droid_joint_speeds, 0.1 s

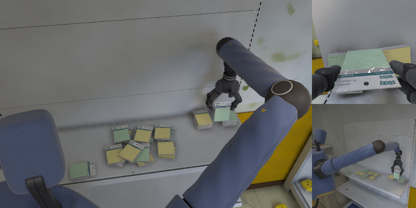R joints 117 28 -125 75 -76 28 25, 928 -286 134, -1 0 -100, -31 95 1, 82, tips 0 -47 177, 15 49 178, -15 66 178. Torso joints 879. Base. Camera -138 -337 1082, 69 27 -67, 35 -94 -1

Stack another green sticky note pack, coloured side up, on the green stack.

[-0.05, -0.04, -0.11, -0.36, -0.03, 0.10, -0.22, 0.48, 0.000, 0.000, 0.000, 0.000, 0.000, 0.000, 0.000, 0.000, 0.000, 0.004, 0.000, 0.000, 0.00]
